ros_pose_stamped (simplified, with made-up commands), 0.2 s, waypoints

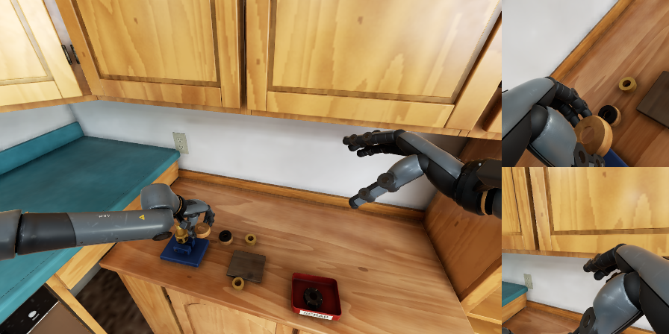R 478 -46 514, 19 75 -64, 92 9 38, 96, tips 17 -13 122, 29 106 123, 6 107 125, -18 107 121. L 545 336 155, 0 -1 -100, -97 26 0, 47, tips 16 -14 123, 26 -78 124, 6 -76 124, -14 -42 56. Base. Camera 134 28 722, 79 26 -55, 31 -95 0
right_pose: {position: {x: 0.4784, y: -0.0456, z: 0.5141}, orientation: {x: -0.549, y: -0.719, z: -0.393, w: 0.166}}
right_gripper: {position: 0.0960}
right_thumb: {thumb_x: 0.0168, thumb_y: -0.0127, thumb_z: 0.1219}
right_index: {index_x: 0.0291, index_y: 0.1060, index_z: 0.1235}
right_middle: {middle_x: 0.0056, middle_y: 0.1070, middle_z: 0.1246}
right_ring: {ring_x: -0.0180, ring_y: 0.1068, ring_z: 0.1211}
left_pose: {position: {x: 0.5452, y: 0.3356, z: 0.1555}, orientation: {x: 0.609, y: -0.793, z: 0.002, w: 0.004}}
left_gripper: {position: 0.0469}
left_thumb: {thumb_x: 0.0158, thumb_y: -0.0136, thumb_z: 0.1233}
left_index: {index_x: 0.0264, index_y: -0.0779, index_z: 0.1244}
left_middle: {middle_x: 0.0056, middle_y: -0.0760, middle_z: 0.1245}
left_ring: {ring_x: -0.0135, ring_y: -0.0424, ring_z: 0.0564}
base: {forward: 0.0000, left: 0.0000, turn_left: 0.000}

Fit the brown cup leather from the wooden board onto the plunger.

right_pose: {position: {x: 0.4785, y: -0.0456, z: 0.5140}, orientation: {x: -0.549, y: -0.719, z: -0.392, w: 0.166}}
left_pose: {position: {x: 0.5435, y: 0.3831, z: 0.1702}, orientation: {x: 0.628, y: -0.778, z: 0.000, w: 0.002}}
left_gripper: {position: 0.0321}
left_thumb: {thumb_x: 0.0167, thumb_y: -0.0263, thumb_z: 0.1217}
left_index: {index_x: 0.0255, index_y: -0.0713, index_z: 0.1239}
left_middle: {middle_x: 0.0056, middle_y: -0.0696, middle_z: 0.1226}
left_ring: {ring_x: -0.0133, ring_y: -0.0421, ring_z: 0.0565}
